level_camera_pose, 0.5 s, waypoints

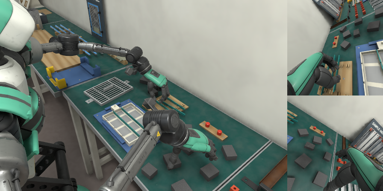R 120 527 426, 0 100 0, 91 0 41, 96, tips 15 -12 123, 21 106 124, 4 106 125, -13 107 122, -28 104 102. L 53 595 807, 4 100 -4, -93 6 36, 15, tips 15 -32 124, 23 -62 125, 6 -62 125, -10 -40 66, -21 -39 59. Base. Camera 670, -1 58 82, 100 2 0
R530632357500600500591500541096t500500500i500500500m500500500r500500500l500500500 L513649452504600496407506536015t500500500i500500500m500500500r500500500l500500500 B500500500

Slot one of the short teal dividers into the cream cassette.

L527649462507600502408507462015
